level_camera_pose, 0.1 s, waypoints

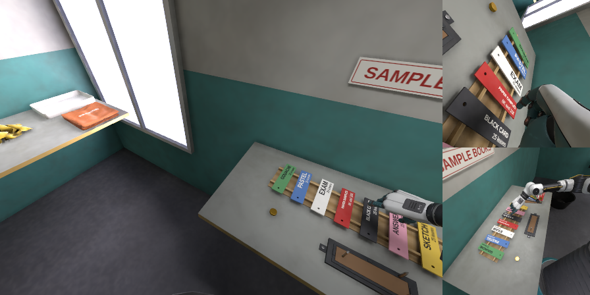R 560 557 317, 32 87 37, -74 -1 67, 50, tips 15 3 125, 15 91 126, 6 44 75, -10 40 66, -21 39 60. Base. Camera 662, 0 64 77, 100 1 0
R640639329532587537426499567050t500500500i500500500m500500500r500500500l500500500 B500500500

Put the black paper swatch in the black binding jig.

R639644329531586541421498562050m500500499
